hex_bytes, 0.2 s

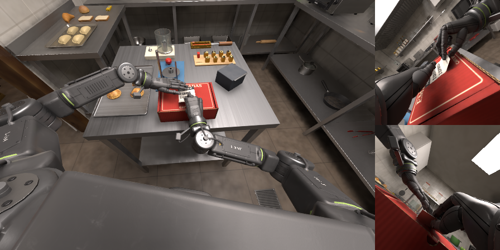R -2 390 369, -17 50 85, -10 -87 49, 0, tips 12 32 104, 19 40 105, 5 42 105, -9 36 47, -18 35 43. L -79 426 421, 28 96 7, -93 29 -22, 25, tips 46 -87 62, 22 -121 81, 3 -129 86, -15 -122 82, -33 -103 71. Base. Head 9 58. Camera 492, 0 85 53, 100 0 0

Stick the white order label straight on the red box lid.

8037F8801800800800FFF8008008008008008008008008008008008008008008008028338C7800800800B0A800800800800800800800800800800800800800800800800800800800800
